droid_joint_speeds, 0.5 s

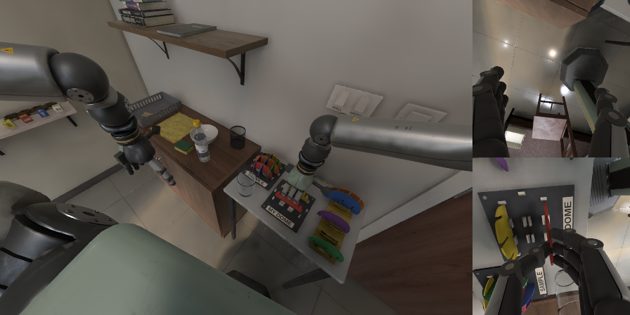R joints 103 14 -114 94 -68 18 6, 496 -39 909, -12 2 -99, -95 29 12, 0, tips 0 -8 144, 23 7 147, 0 7 146, -23 7 146. L joints 18 124 -12 142 -68 25 -131, 297 405 1053, 0 0 -100, 0 -100 0, 126, tips 0 76 145, 23 -74 147, 0 -74 147, -23 -74 147. Torso joints 737. Base. Camera 127 34 1462, 62 28 -74, 41 -91 0

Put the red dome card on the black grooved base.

[-0.03, -0.01, -0.06, -0.02, 0.08, -0.02, 0.00, 1.00, 0.000, 0.000, 0.000, 0.000, 0.000, 0.000, 0.000, 0.000, 0.000, 0.000, 0.000, 0.000, 0.00, 0.00, 0.00, 0.00, 0.00, 0.00, 0.00, 0.00, 0.000, 0.000, 0.000, 0.000, 0.000, 0.000, 0.000, 0.000, 0.000, 0.000, 0.000, 0.000, 0.000, 0.000, 0.000, 0.000]
